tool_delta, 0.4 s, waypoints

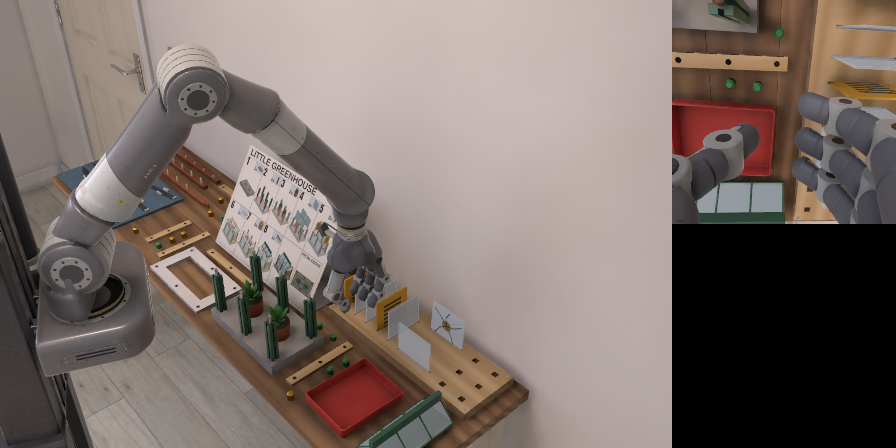R 19 1021 1204, 4 100 4, 77 -5 64, 28, tips 0 -32 176, 30 19 178, 0 19 178, -30 19 178. Camera 2026, -1 57 82, 100 2 0

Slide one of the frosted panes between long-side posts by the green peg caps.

R462525512499499501488t500511498i500495499m500495499r500496499
